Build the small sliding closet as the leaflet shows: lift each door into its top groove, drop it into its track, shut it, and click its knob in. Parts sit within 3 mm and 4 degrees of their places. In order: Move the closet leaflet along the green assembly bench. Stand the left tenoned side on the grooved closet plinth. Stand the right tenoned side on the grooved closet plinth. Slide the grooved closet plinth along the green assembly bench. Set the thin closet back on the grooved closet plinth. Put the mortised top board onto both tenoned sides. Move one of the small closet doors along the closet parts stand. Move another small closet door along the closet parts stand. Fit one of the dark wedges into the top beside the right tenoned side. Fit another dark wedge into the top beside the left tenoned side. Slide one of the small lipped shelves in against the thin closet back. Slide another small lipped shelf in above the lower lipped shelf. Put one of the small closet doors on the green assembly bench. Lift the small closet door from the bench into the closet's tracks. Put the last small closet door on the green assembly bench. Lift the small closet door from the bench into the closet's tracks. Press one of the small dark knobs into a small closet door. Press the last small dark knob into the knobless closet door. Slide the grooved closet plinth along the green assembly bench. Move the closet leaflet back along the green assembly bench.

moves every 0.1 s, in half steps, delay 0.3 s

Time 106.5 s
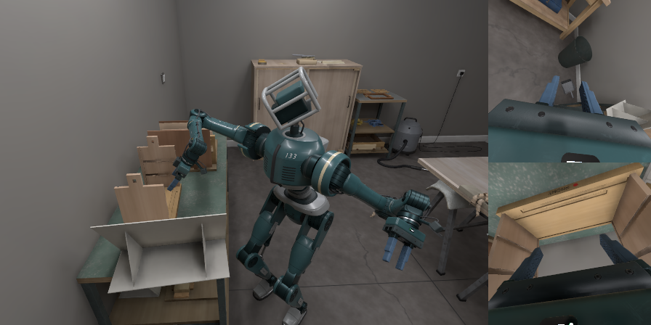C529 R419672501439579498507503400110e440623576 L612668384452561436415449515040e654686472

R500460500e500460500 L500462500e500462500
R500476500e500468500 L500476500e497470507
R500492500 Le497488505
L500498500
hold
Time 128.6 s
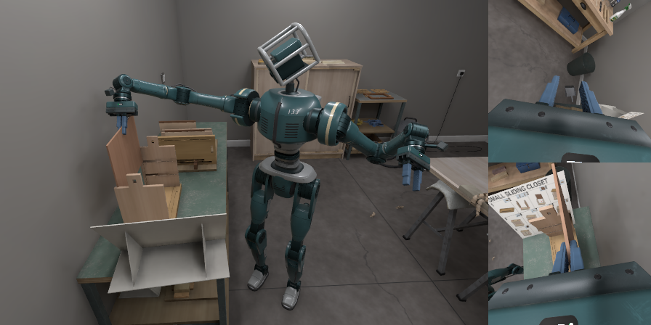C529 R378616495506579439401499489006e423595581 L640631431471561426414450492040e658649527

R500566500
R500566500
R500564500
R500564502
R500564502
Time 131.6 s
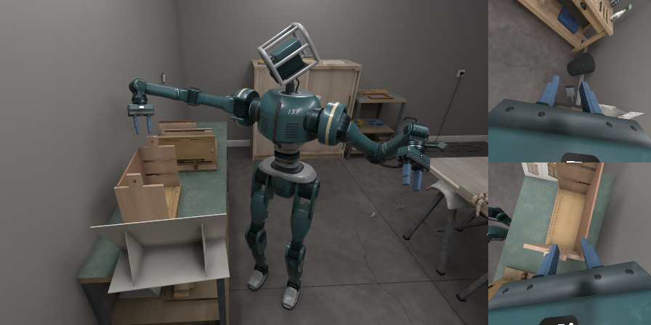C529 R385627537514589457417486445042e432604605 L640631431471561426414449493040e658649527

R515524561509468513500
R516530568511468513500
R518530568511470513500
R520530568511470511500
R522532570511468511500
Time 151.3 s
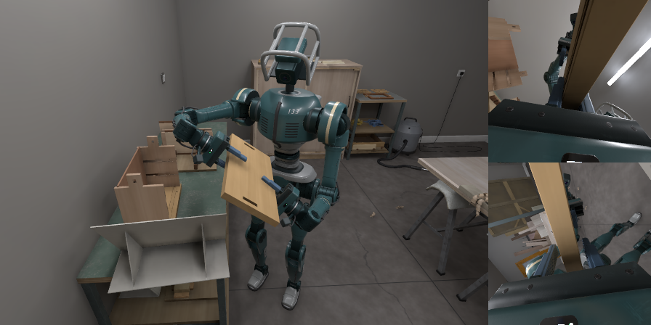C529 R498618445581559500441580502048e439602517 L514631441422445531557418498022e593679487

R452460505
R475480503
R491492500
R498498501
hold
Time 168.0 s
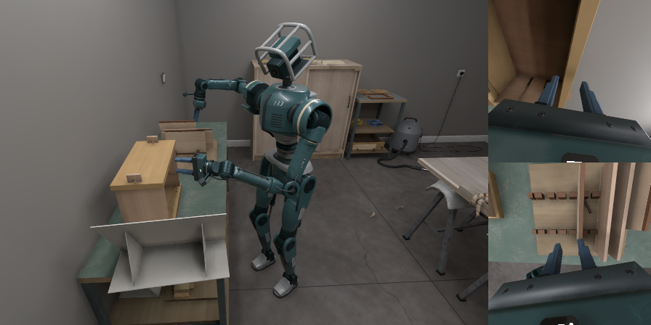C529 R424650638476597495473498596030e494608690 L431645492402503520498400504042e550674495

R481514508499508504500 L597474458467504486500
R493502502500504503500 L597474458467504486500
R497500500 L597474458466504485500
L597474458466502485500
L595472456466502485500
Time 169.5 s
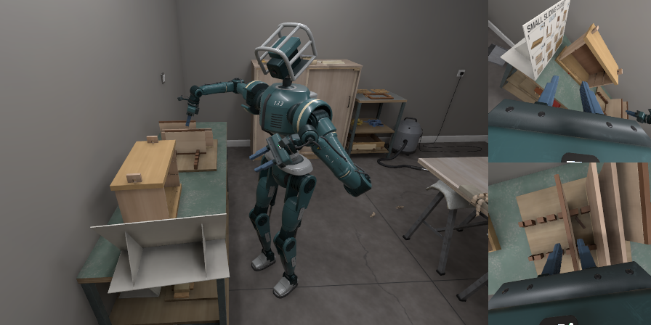C529 R412659643467594498490499600030e490608689 L511624457417555498465450579042e610647462

L564442475472492477500
L559436476471490479500
L556436479472490480500
L548444482476490483500
L532462490483494489500
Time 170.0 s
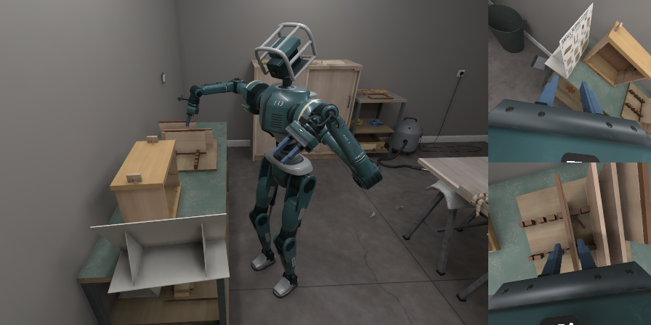C529 R412659643467594498490499600030e490608689 L532612449431569476452482586042e615636458

L514484496491498495500
L504496498
L501498498
hold
hold
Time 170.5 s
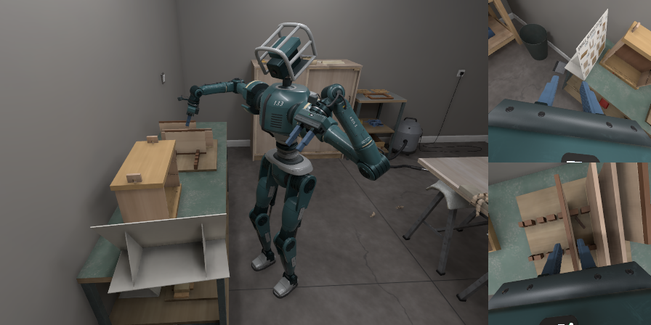C529 R412659643467594498490499600030e490608689 L541602445441570461446501584042e616623454

hold
hold
hold
R498500499
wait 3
R490528500
R478556498502500501500
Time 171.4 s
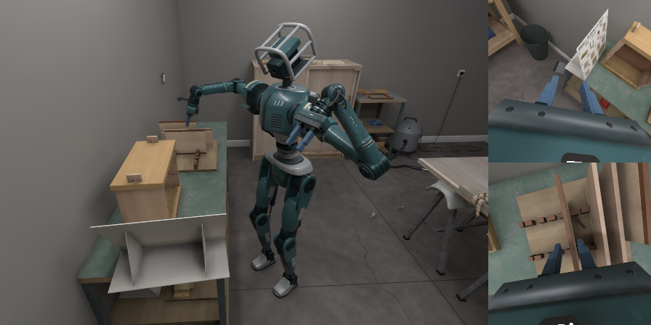C529 R412659643467594498490499600030e490608689 L541601445441570461446501584042e616623454

R471572497
R473572498
R480558499
R486540499
R493520499
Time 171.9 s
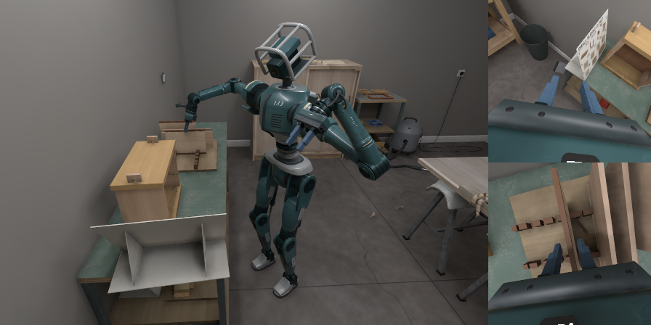C529 R407671643467594498490498599030e486607687 L541601445441570461446501584042e616623454

hold
hold
R500500500500502500470
hold
hold
hold
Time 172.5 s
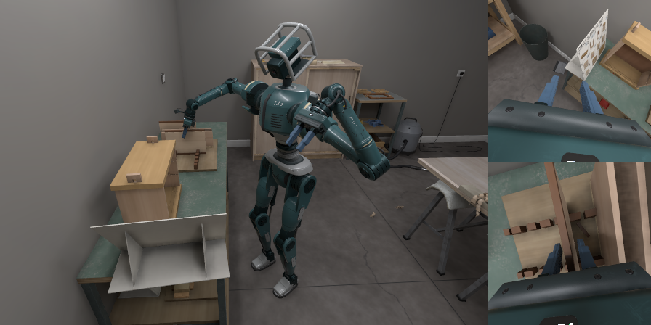C529 R404678642467594498490498599030e482607685 L541601445441570461446501584042e616623454

hold
hold
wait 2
R500484500
R500466500
R500446500
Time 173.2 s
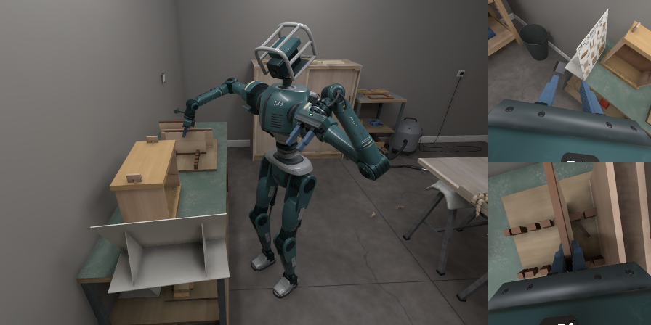C529 R404678642467594499491498600010e481607685 L541601445441570461446501584042e616623454

R503438500
R501456498
R498480499
hold
R500498500
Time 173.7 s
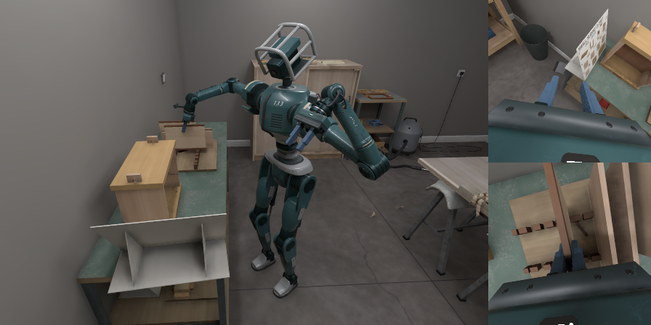C529 R404668642467594499491498600010e483607686 L541601445441570461446501584042e616623454

hold
hold
R494488454499498502500
R489478409497498503500
R489480390500500500500
R493490391500500497500
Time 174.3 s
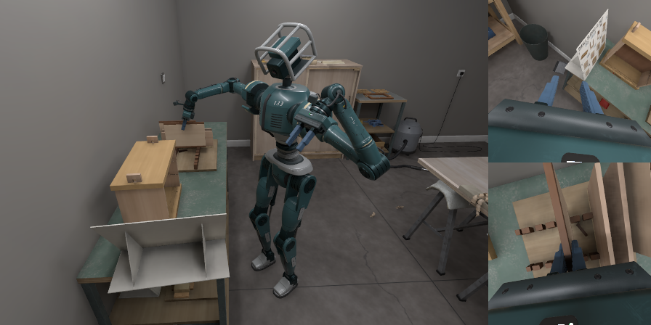C529 R404666642467594499491498600010e484606686 L541601445441570461446501584042e616623454

R503504399498500496500
R508516414 L500500500
R507514444
R505506475500500500500
R504500493
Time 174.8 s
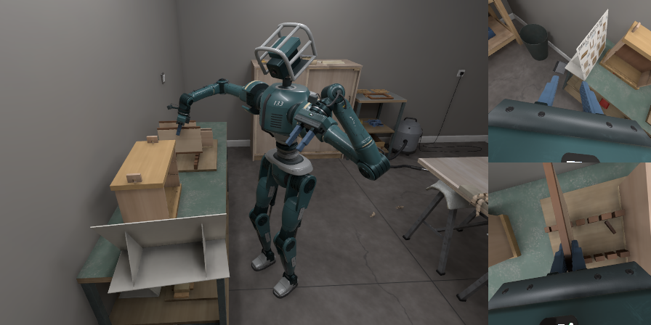C529 R403664613468595498491499600010e467606676 L541601445441570461446501584042e616623454

hold
R500498500
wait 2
R500514503502500501500
R499530504502502504500
R500538503
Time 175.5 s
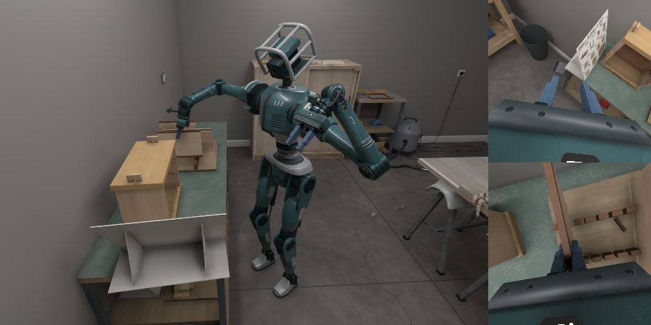C529 R404665608468595498491499600010e462606672 L541601445441570461446501584042e616623454

R500536500
R500536500e494498495
R500530500
R501520498
R502514501
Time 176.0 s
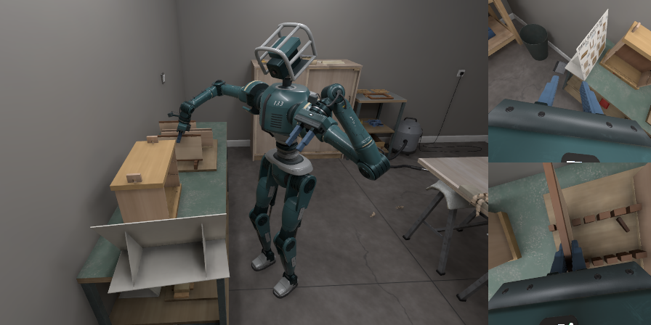C529 R404673608466594499492498600010e461607671 L541601445441570461446501584042e616623454

hold
R502502501
hold
hold
R500504500500500500520
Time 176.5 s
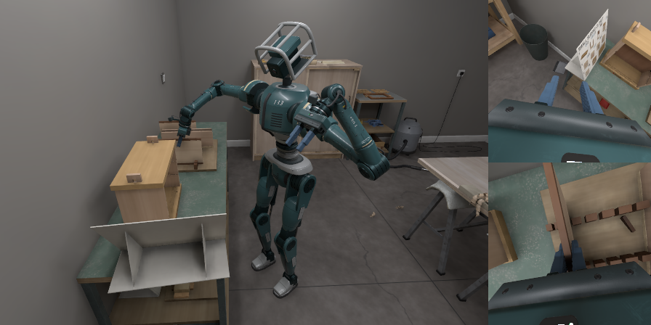C529 R404678608466594499492499600010e461607670 L541601445441570461446501584042e616623454

hold
hold
hold
R500498500
hold
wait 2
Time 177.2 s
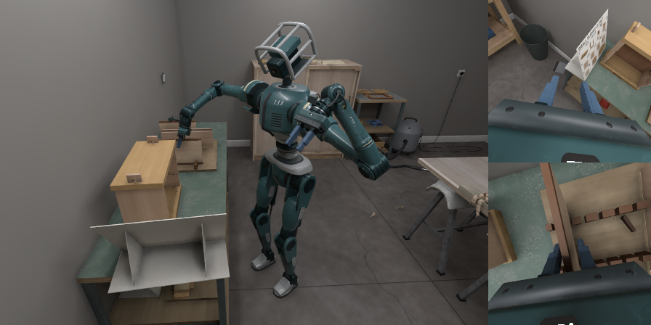C529 R404679608466594499492499600030e460607670 L541601445441570461446501584042e616623454

R507478501
R517452501
R527428502
R531416507
R516434534
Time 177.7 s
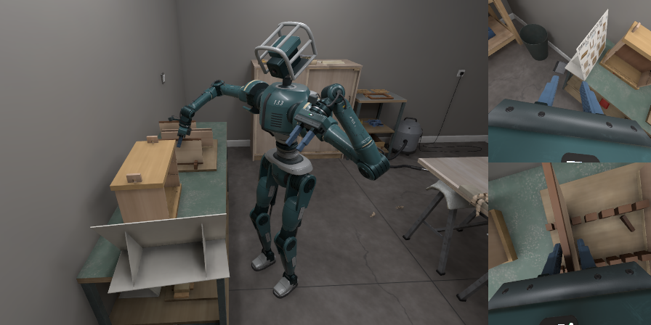C529 R404677608466594499492498600030e461607671 L541601445441570461446501584042e616623454

R498462563e543504533
R482484586e549508535
R474496595e549510532 Le500498500
R473500602502498501500
R473500599
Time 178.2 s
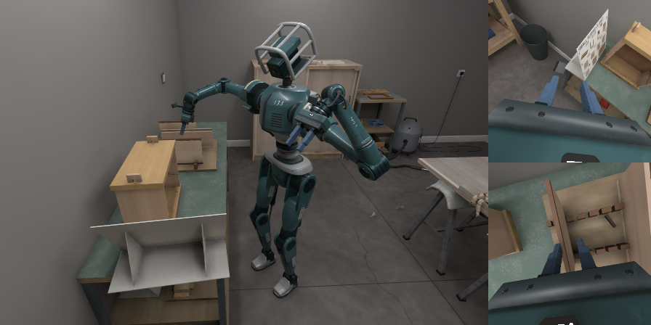C529 R409660616466594499492498600030e470605678 L541602445441570461446501584042e616623454

R473500602
R472498601
R471498602
R472500601e516508505
R473500602
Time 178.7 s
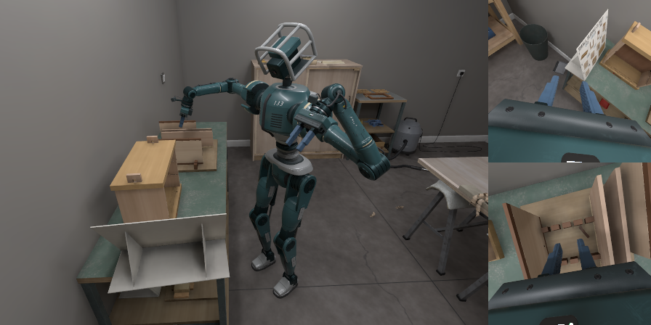C529 R400659646466594499491498600030e484607686 L541601445441570461446501584042e616623454

R473500599
R474498595
R479500583
R486500555
R494500523
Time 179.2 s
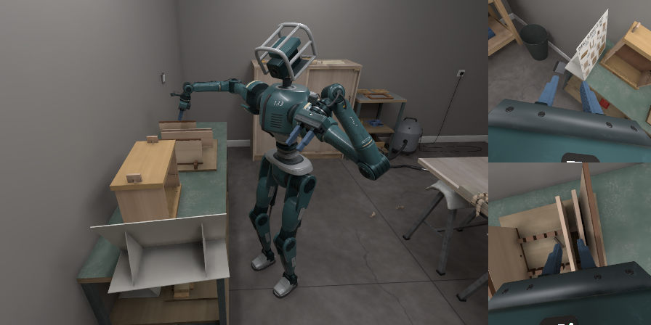C529 R393659671467594498491499600030e485608687 L541601445441570461446501584042e616623454

R498500506
R499500502502500501500
hold
hold
R494524498
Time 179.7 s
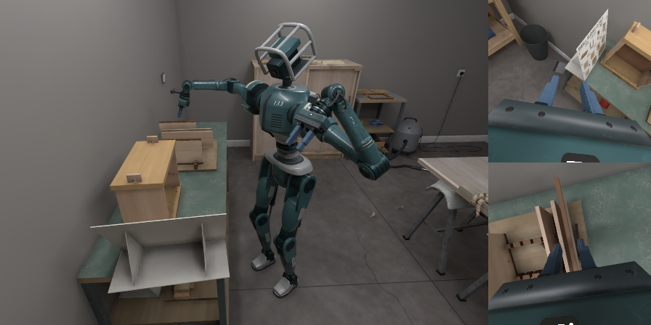C529 R390659684467594498491498600030e483608686 L541601445441570461446501584042e616623454

R487550497
R478562498
R474562500
R480550499
R488534498
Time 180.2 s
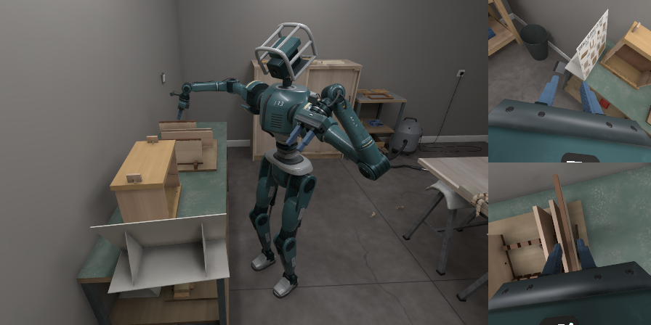C529 R388664683466594499490498600030e482607685 L541601445441570461446501584042e616623454

R494516501
hold
hold
R500500500500500500470
hold
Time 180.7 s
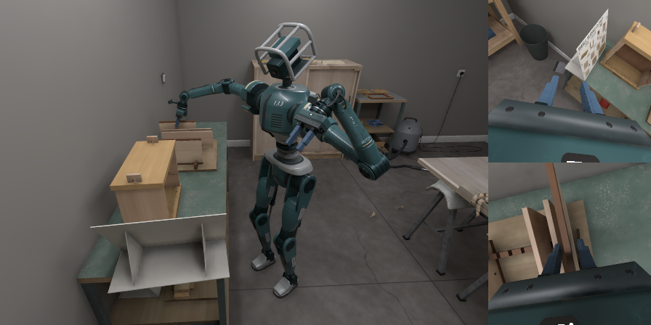C529 R384676683466594499490498600030e476607682 L541601445441570461446501584042e616623454

hold
hold
hold
hold
hold
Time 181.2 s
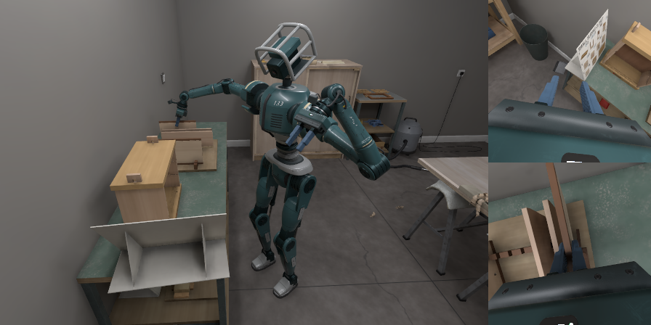C529 R384676683466594499490498600010e476607682 L541601445441570461446501584042e616623454

hold
R503484500
R503466500
R500448500
R500440497
R500456497
R500480500
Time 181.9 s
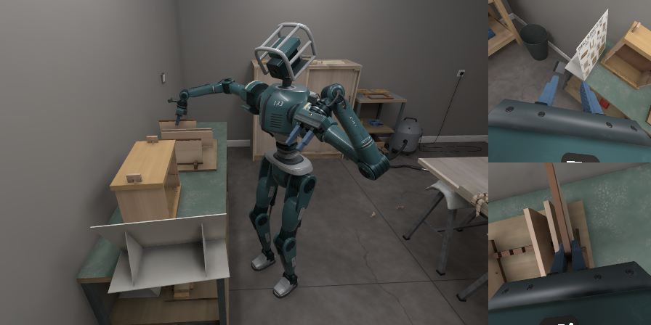C529 R384673683466594499491498600010e477607683 L541601445441570461446501584042e616623454

hold
R500496500
hold
R500498500
hold
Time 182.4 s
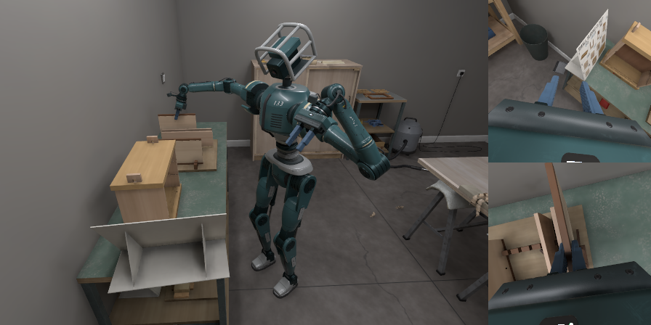C529 R384664683466594499491498600010e478607683 L541601445441570461446501584042e616623454

hold
R514458499510496500500e516506505
R527416499520490501500e525508513
R533400498524490502500
R531406494523490501500
R524426473514494499500
